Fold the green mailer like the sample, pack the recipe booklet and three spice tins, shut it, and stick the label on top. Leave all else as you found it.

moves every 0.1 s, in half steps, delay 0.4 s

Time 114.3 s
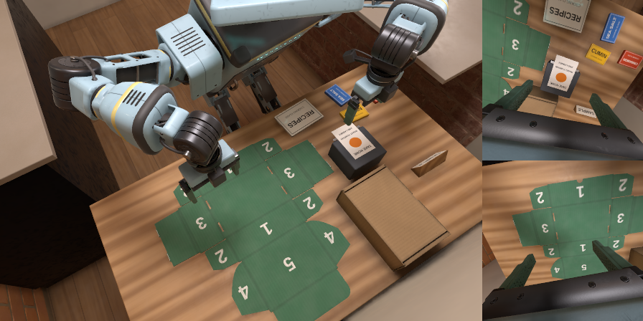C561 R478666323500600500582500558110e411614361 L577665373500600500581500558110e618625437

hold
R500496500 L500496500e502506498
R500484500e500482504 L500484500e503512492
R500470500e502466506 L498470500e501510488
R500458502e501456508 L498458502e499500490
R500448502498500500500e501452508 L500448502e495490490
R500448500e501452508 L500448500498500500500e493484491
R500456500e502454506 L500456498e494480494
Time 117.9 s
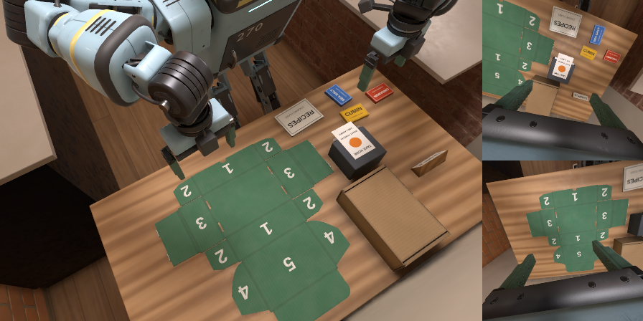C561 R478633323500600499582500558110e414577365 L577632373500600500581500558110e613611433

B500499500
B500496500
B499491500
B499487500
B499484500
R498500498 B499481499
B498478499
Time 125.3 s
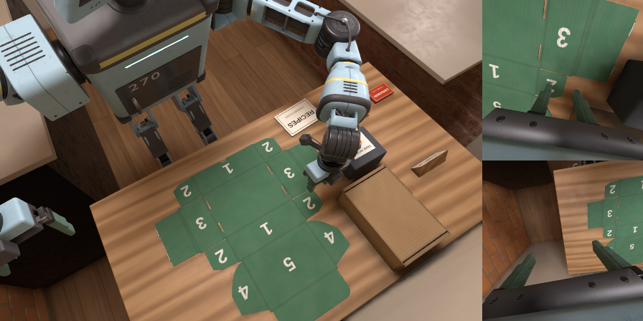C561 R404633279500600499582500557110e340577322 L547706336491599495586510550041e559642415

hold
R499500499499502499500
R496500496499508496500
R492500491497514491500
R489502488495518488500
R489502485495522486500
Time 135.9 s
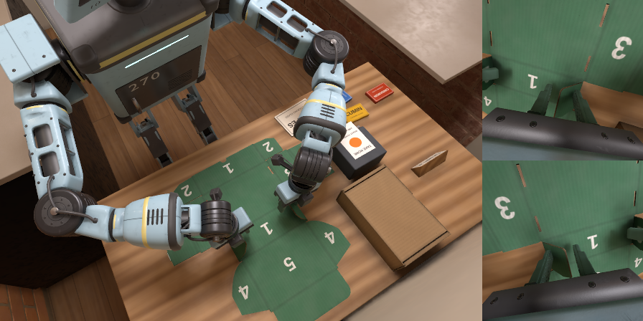C561 R486705302515599508586483549040e401644299 L529705326486599492585517549041e553642405

R398512581e421508497 L480510631e535502602
R398514581e424510500 L481512630e526500604
R404516579e432512506 L482516621e518500598
R418520568 L484520606e510500587
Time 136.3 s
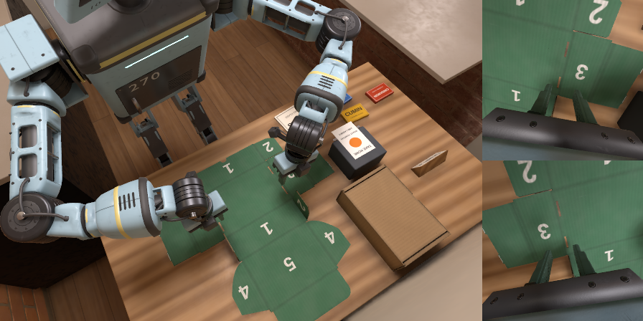C561 R467704316510599505586489549040e387643297 L527704350492599494586510550041e562640423

R449538545 L488538566
R481552521 L492552527
R498550504 L497548506
R501538501 L499536499
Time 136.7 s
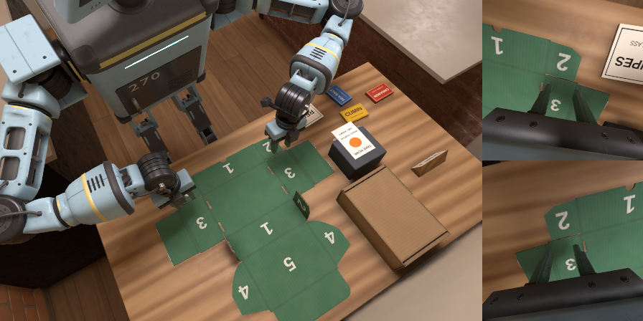C561 R446708333510599505586489549040e371645297 L523707376492599494586510550041e566640444

R501520501 L500520500
hold
R500508500500500500500
hold
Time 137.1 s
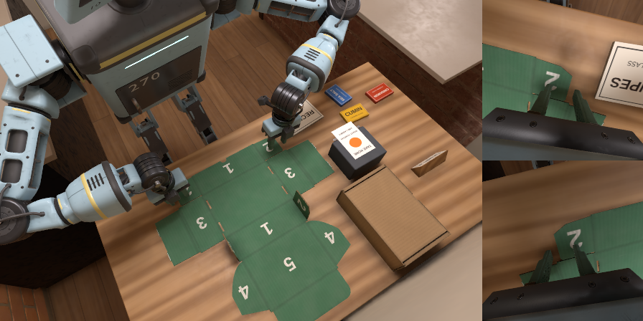C561 R444717335509599506586489549040e370650299 L522717379491599495586510550041e565644446

hold
R508506509 L493504496
R518506516 L488504490
R521504519 L485504487500502503500
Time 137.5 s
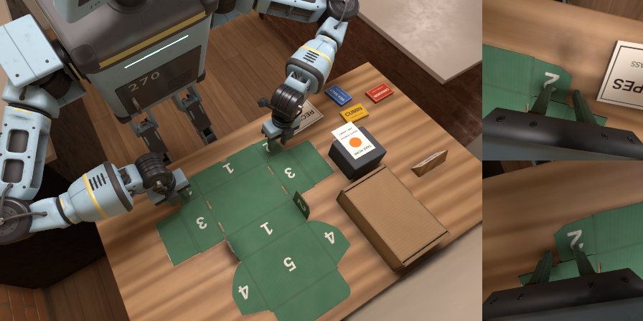C561 R444717335509599505586490549040e371650299 L522717379492599494586510550040e565644446

R518502513 L486502488
R510496507 L489496491
R506488503 L493488496
R508474503 L493474496
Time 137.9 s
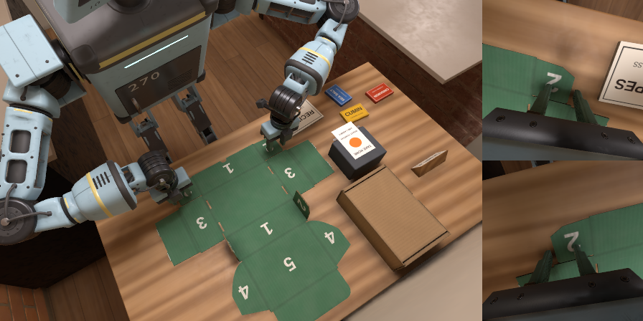C561 R446717337508600504586491550041e374651299 L521717378492600496586509550042e565645444

R512462508e510480493 L489462494
R518456511e519478491 L482458489
R524460514e524484494 L476460486
R524472511 L476472486
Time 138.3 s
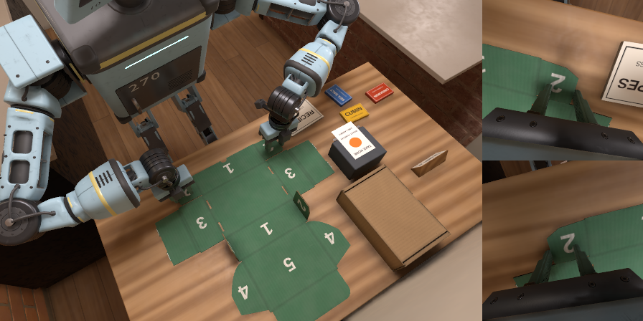C561 R447715338508600504587491549041e375651299 L520714377492600496586509550042e565644443

R517484509 L485484490
R497496497506500492500 L504496502494500508500
R478506485509500486500 L525506512491500514500
R469524482509500483500 L531524518492500515500
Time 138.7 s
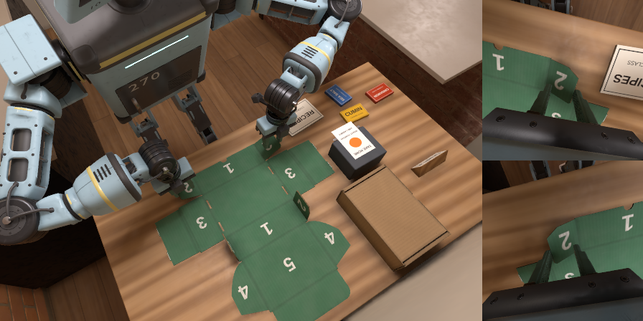C561 R449707339508600504587491549042e379647297 L517706376492600496586509550042e566641440

R475540488508500485500 L524540514492500515500
R489546494506500486500 L510544505492500512500e499506528
R503540500505500490500 L499538499493500510500
R514522506504500493500 L488522492494500508500
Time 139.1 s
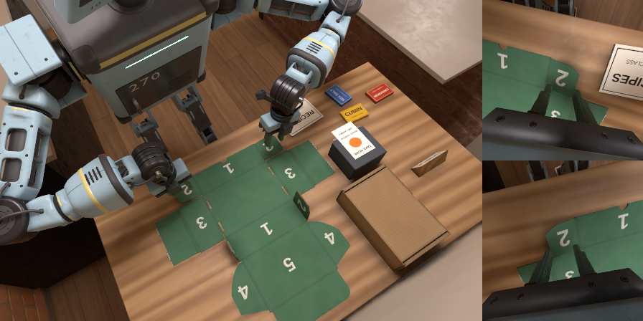C561 R446708337516598509586482548040e369647299 L520708378485598491585517549041e566641448

R518502511505500490500 L482504489495500510500
R517488509509500481500 L483486491491500517500
R513474505515500475500 L489472494486500524500
R515462508515500475500e460482504 L488460492484500526500
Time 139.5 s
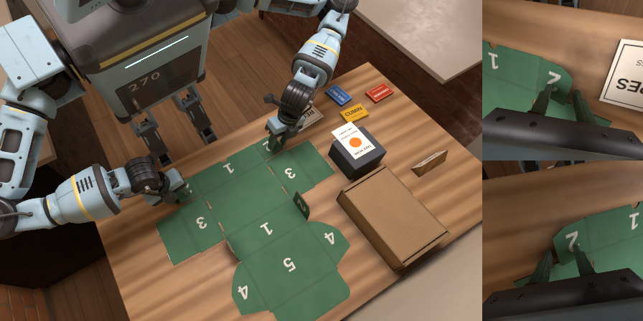C561 R446716337523596513584474547040e363651301 L521715378477596487584527548041e566643452

R522456512514500476500 L481458488486500524500
R531460518509500483500 L469462482492500515500
R540468523 L458468476497500508500
R550480527499500501500 L451480471501500499500
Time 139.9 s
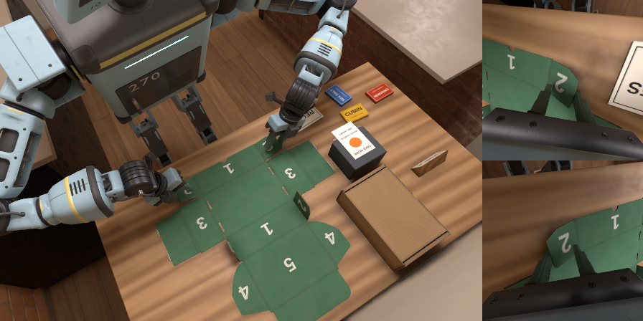C561 R449711339538590522578456544041e356650302 L517710376462590478578544544041e566642457

R554494529495500510500 L449494471505500490500
R553510530491500517500 L449510471509500483500
R549522529487500521500e612512494 L451524474512500478500e489514403
R540534523486500524500e606508502 L460534477514500476500
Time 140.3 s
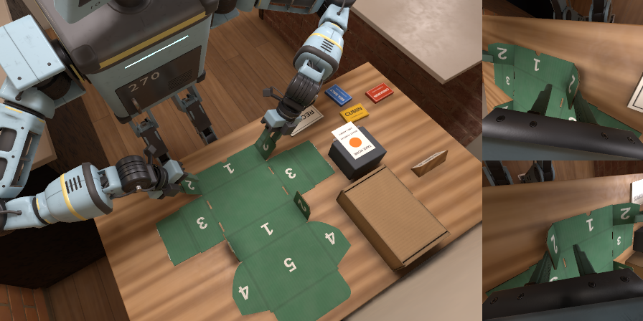C561 R457704344543587525575450543040e362650301 L509703371457587476575550543041e566642453

R532538517488500522500 L468540483512500478500
R519540512491500517500 L479540489509500483500
R511538509494500511500 L486536494507500490500
R506522503 L494522497
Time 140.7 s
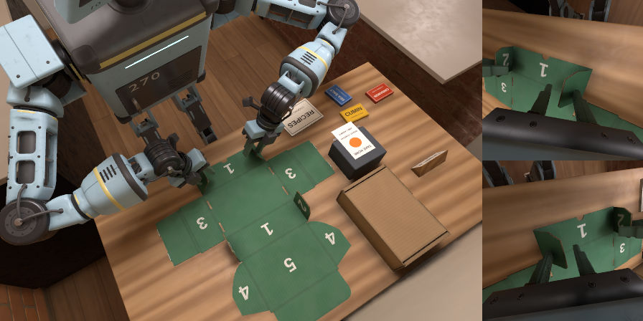C561 R468708349530594517582466546040e386653300 L499707365471594483582534547041e564646434

R500504500 L500506500
R489486494499500501500 L511488506500500497500
R476468486498500504500 L524470514502500496500
R457450474495498510500 L543452523505500490500
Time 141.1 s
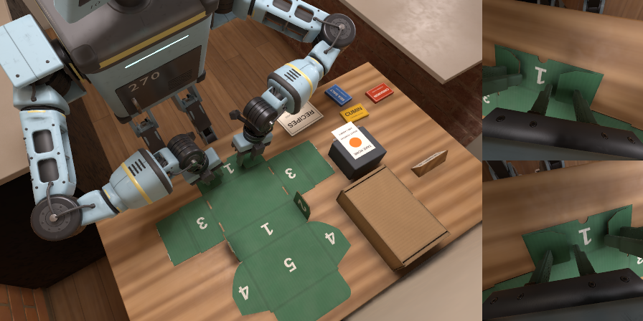C561 R470715351521597512584476548041e395656302 L496714364479597488584524548041e560649425

R442440470491496514506 L557446523508500488500
R450440476487484518500e496444481 L560462488509500486500
R468448489487470521515e526444487 L551486449509500486513
R483460497489454518500 L532504429508502488500e482488434
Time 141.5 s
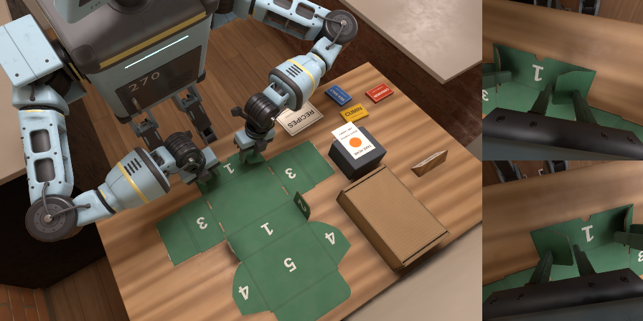C561 R465708348517598510585480549040e392651300 L501708367483598490585519549041e562645428

R492474500491442511516 L511514424506502489538
R494488500494434505500 L486522426505500490500
R496500501499430501517 L467528432503500492537
R499502501500428500500 L461530435503500492500
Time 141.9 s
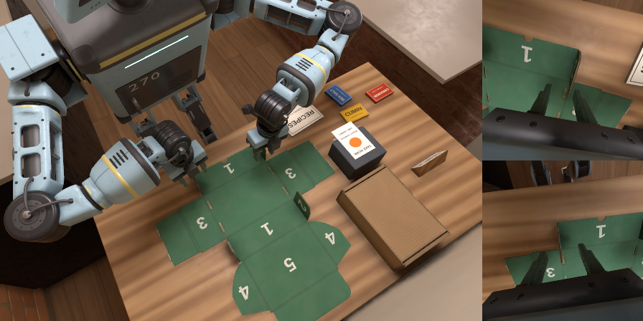C561 R457697345503600502574496567059e394641297 L512704359493600496587508549054e562640422

R500502500500428500516 L464532441503500492516
R499504501500430500500e501486499 L476536460
R499508501500434500505 L488540478500500497500
R500524500500442500500 L496542493
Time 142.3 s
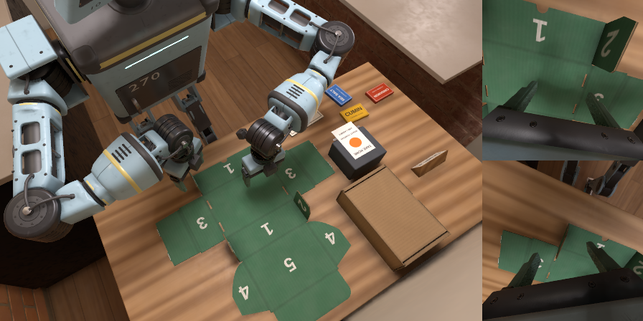C561 R456696345501600500524500597098e396638297 L505710342500600500587500549109e552643404

R500546497500448500500 L499540499e492514497
R503562494500456500500 L501532501
R504568493501462501500 L501532501
R503556492500470500500
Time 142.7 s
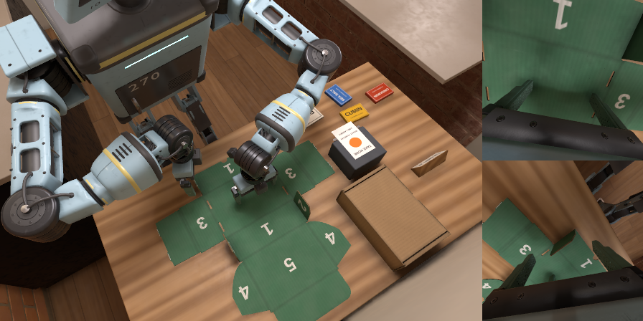C561 R456699345500600500482500598109e396636297 L503716337502600501587498549109e546647398

R502538493500480500500
R502518496
R502506496500498500500
R502500496
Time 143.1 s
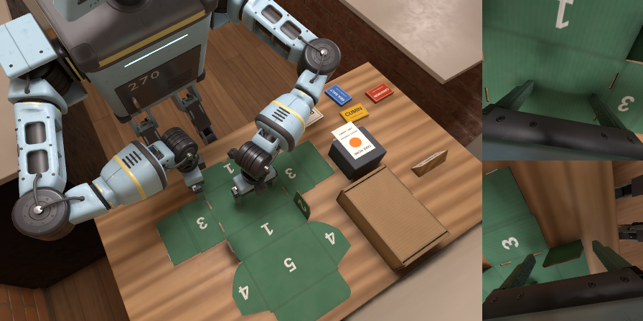C561 R457712345500600500454500589109e397642298 L503717337501600500587499549108e546646398

hold
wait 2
R503500494
R503500492
hold
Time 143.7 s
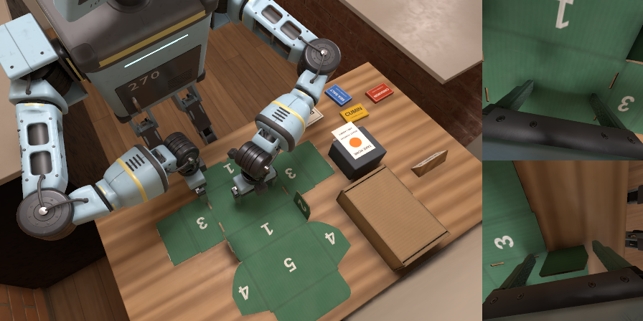C561 R457714344500600500450500587109e397643298 L503717337501600500587499549108e546646398

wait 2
R505502490
R508500485
R508492482
R509480483
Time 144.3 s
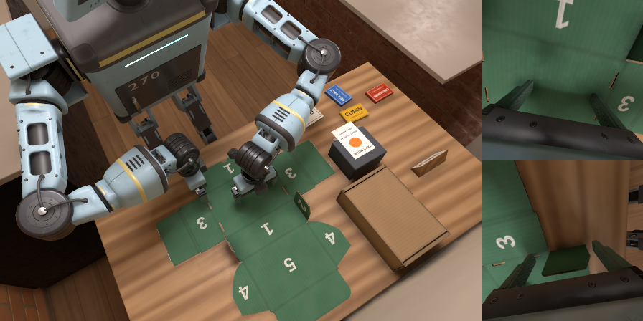C561 R457714344500600500451500587109e397643298 L503717337501600500587499549108e546646398

R511470482
R514462476e499470493
R517460468e499466493
R521462461
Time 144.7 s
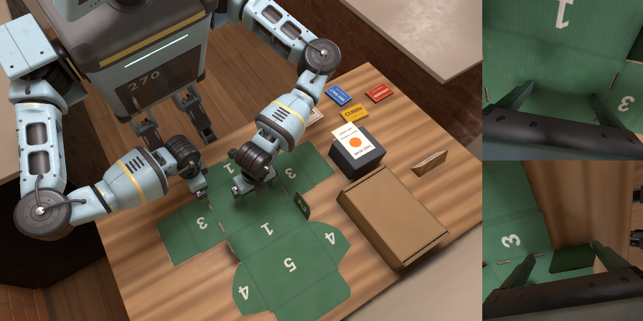C561 R458712341500600500450500587110e396642298 L503717337501600500587499549108e546646398

R527468453
R530472447
R532480443493502496500
R533488439488502493500
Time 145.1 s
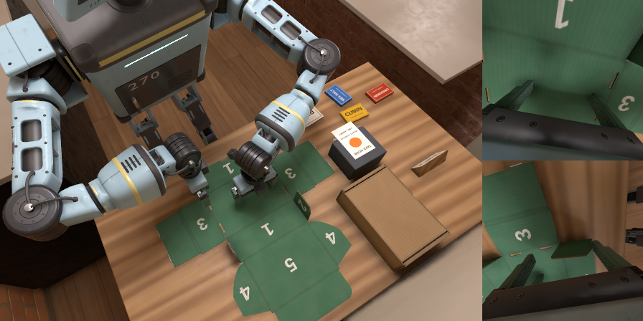C561 R461703337500600501450499587110e396636296 L503717337501600499587500550109e546647398

R532496440483500491500
R530506442479500489500
R526514449479500489500
R523520457482500489500e503498500
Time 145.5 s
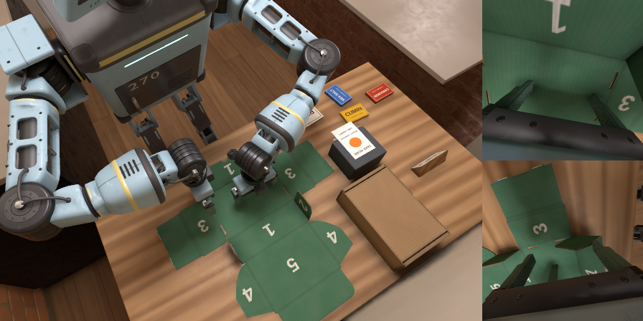C561 R466697327501600498451502587110e396632296 L503717337501600499587499550109e546647398

R514522471485500492500
R509520481489500494500
R511510479496498498500
R517502468503498503500
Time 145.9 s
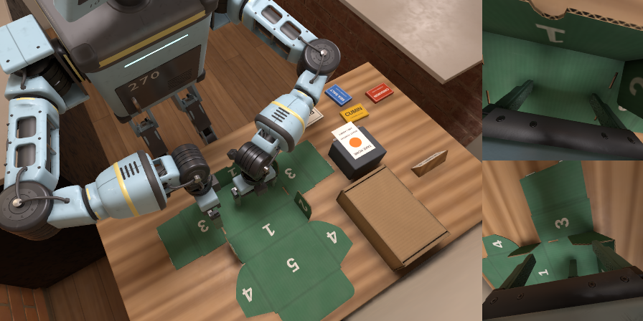C561 R472696317508599487452515586109e397630296 L503717337501600499587499550109e546647398

R530494447511500506500
R541492432515500508500
R542504431517500509500
R538520438515500508500
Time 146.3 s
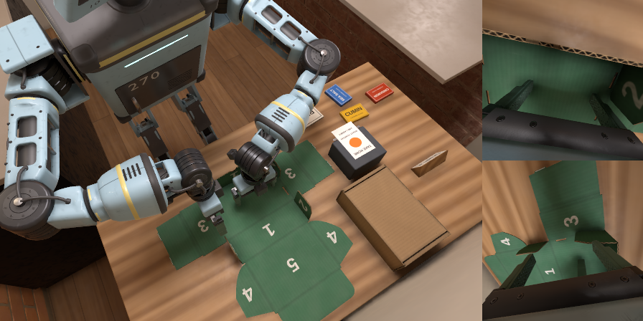C561 R474697313508599486451516586110e398630296 L503717337501600499587499550109e546647398

R523550460510500505500
R508574482504500502500e518532511
R499578496
R497562500
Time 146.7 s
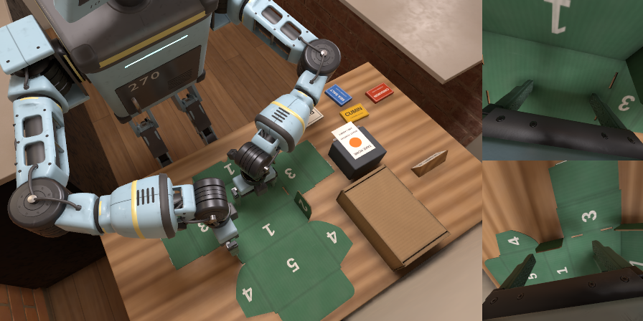C561 R483697299501600498451502587109e406632298 L503717337501600499587499550109e546647398

R496540507
R494518511
R492496512
R489486518
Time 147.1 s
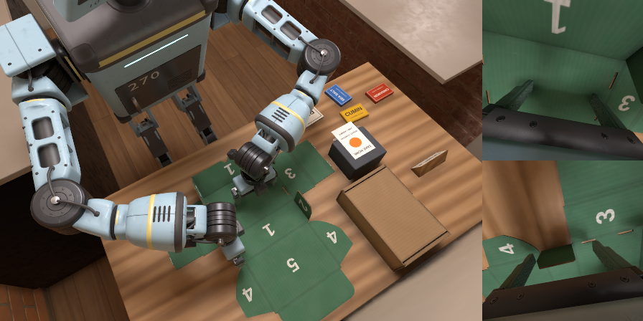C561 R483712297500600500451500587109e408639300 L503717337501600499587499550109e546646398

R489474524
R488466528
R485462533
R479462539
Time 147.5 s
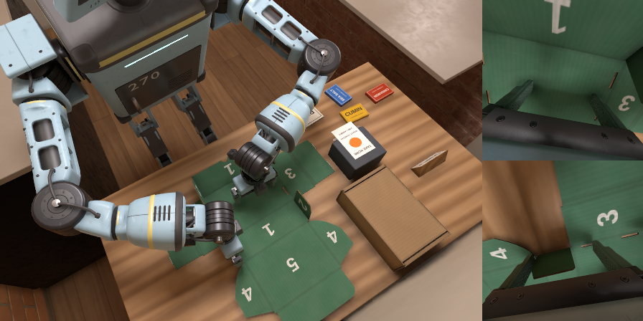C561 R482710299502600498451502587110e406639300 L503717337501600500587500549109e546646398

R476464544511498506500e488478492
R474468549518498511500
R473472550524500514500
R471478551525500515500
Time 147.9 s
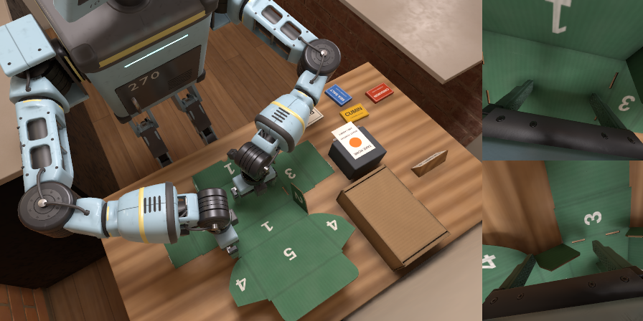C561 R479703304502600499451502587110e403635298 L503717337501600500587499549109e546646398

R473488550526498516500
R474498549528498515500
R477508543522500512500
R480514538514500509500
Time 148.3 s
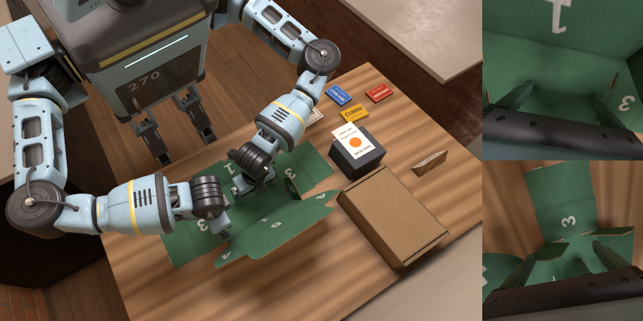C561 R473696314494599512452486586110e401632297 L503717337501600500587499549109e546647398

R482514533507500504500e493504498
R482512531506498503500
R487510521
hold
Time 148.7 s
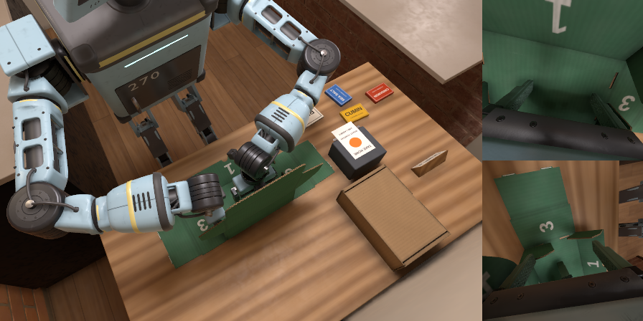C561 R469695323487596524453473584110e400634297 L503717337501600499587499549109e546646398

hold
hold
R496516501492496497500
R496524498481494491489
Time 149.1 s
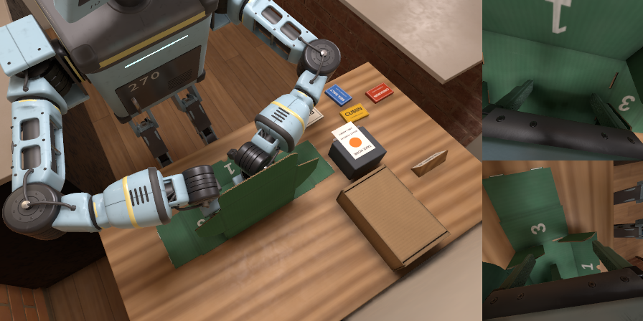C561 R467696326487596524453473584110e399634297 L503717337501600500587499549109e546647398

R500520492489494494500
R506512486501498501483
R511512476
R514514474500500500482
R517518468493498496500
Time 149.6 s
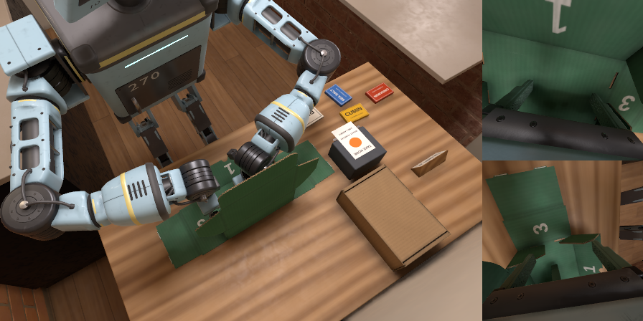C561 R466697326492599514449484585099e398633296 L503717337501600499587499549109e546647398

R517520471488498492491
R515524469479498489500
R511526473475498488500
R506528480483498491500
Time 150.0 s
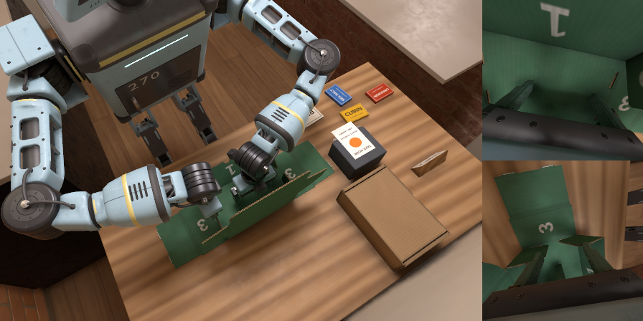C561 R468698322492599515449483584066e399634297 L503717337501600499587499549109e546647398

hold
R499528490
hold
R499528490503500506495 L503528506504498499490
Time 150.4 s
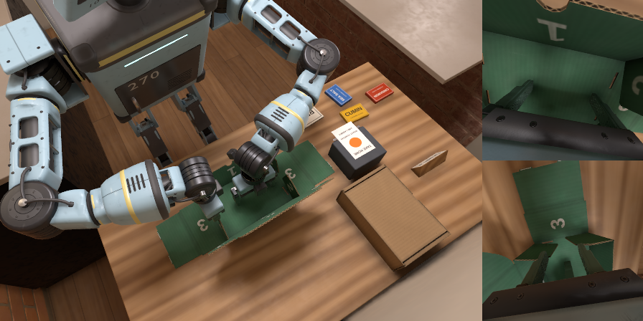C561 R471698319502600499446502584058e398632296 L503717337501600499587499549109e546647398

R497528491 L504512504
R497528491501500504494 L507488504504498499468
R497528491 L513450505
R497526494501500501495 L514412500500498500470
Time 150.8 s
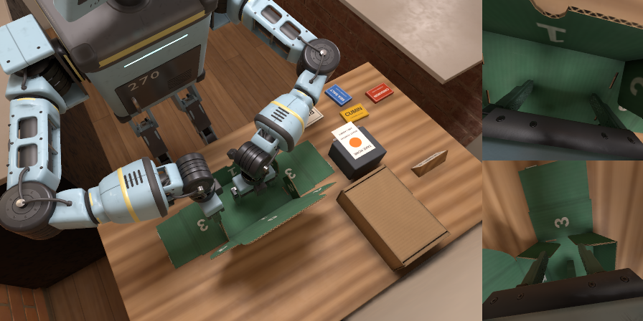C561 R471698319503600498446503584052e398632296 L503717337501600499587499549109e546647398

R497526494501498501500 L517402503499498501500e524444514
R497524494500498503494 L527406511500498503484e529444522
R497526494500498503500e504504502 L551434529497498503500e541462550
R499522496 L575466548494500503497e552482582
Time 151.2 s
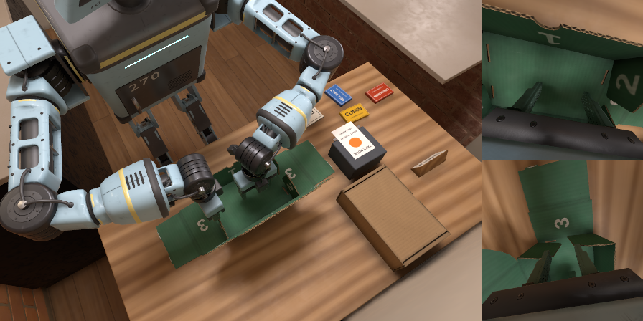C561 R471699318503600498445504583039e397633296 L504706338501600500586499550063e549642399

L593484558493500504500e556488604
L600496566493500504497e550494615
L601504567493500504500e540498619
L598514564493500504500e527500614
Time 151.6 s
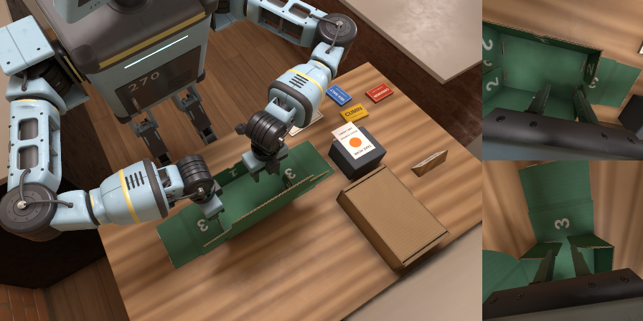C561 R471700318503600497444504583031e397632296 L514691344500600497586502551044e558633410

L593538558e516510600
L583558551499500501500e507514578
L572574542e502518558
L560580532e499520540
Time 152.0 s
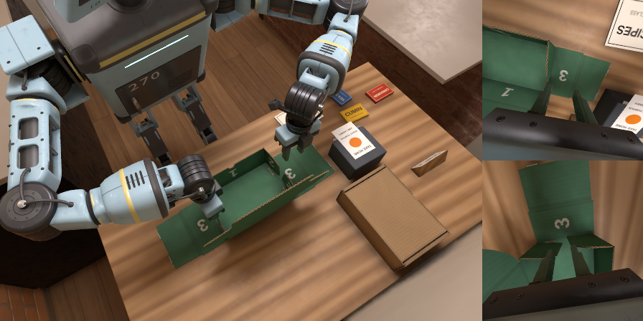C561 R471700318503600497444504582031e398632296 L536691359497599490586508551041e566632436

L535576517
L511566503
L499552499
L500536497
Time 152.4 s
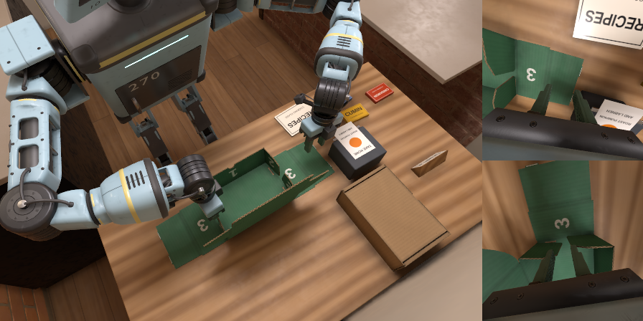C561 R471700318503600497444504582031e398632296 L552705369496599490586509550041e567636449

L503520497
hold
hold
L495506494
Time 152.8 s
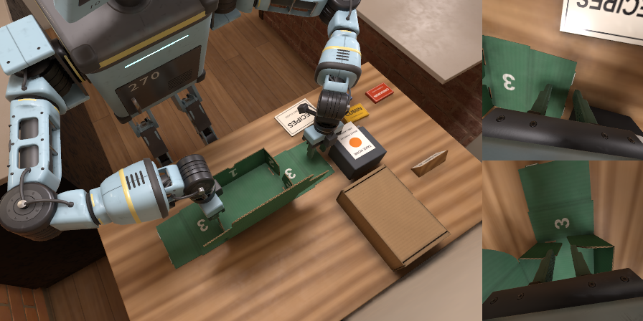C561 R471700318503600497444504582031e398632296 L553716370496599490586509550041e566640448

L489506491
L485504490
L483502488
R497522494501500501500 L489496491
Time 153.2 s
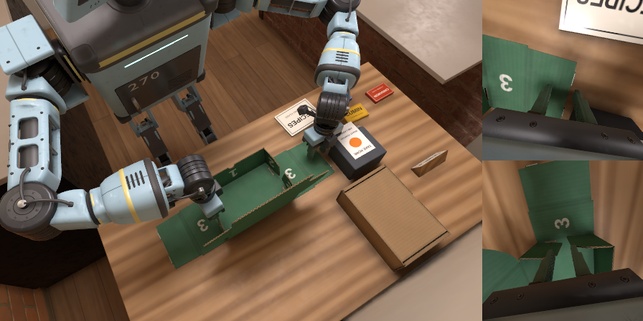C561 R471700318503600497443504582031e398632296 L553717370497599490586508551041e566641448

L495486494
L493464493
L486446488
L477442484e505476490
